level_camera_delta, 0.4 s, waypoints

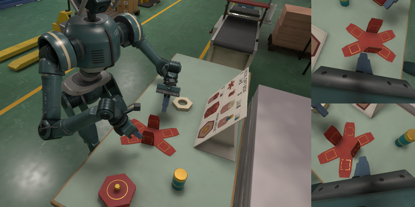R -15 662 587, 57 81 16, 49 -17 -86, 0. L 97 664 766, -15 81 -57, -95 4 30, 0. Base. Camera 771, 5 63 77, 100 -8 0

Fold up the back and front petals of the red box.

R434545515512534477500 L565540493474533502501 B500500500
